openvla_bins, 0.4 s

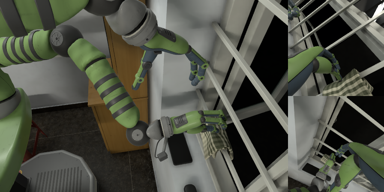R 48 -32 476, 3 65 76, 99 -13 8, 118, tips 15 -28 141, 23 110 144, 6 110 144. L 233 100 642, 89 19 42, -44 64 64, 17, tips 15 -26 146, 23 -58 144, 6 -58 144. Camera 1620, -3 -66 -76

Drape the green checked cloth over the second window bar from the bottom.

128 128 128 128 128 128 255 128 128 128 128 128 128 128 128 128 128 128 128 128 128 128 44 128 129 128 128 128 128 128 128 128
